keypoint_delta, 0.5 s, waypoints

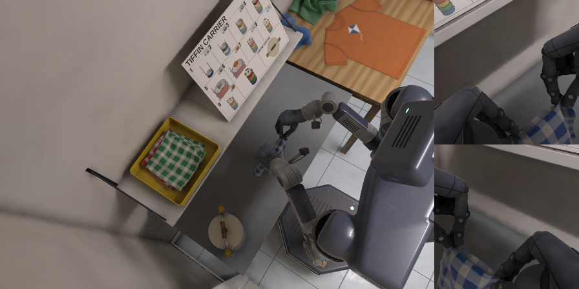R 107 1273 495, -25 89 -38, -94 -13 32, 0, tips 15 38 125, 22 50 126, 7 52 126, -10 43 56, -22 42 51. L 51 1256 407, 6 97 24, 67 14 -73, 0, tips 15 -37 125, 24 -49 125, 3 -47 124, -11 -43 56, -22 -42 51. Base. Camera 1484, -12 93 34, 99 13 0

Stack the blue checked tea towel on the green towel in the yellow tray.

R503514507490488481491488482t502525490i498488494m498489493r500500500l501500500 L502496501498500498498500498t503477490i496511495m502508495r500500500l500500500 B500500500
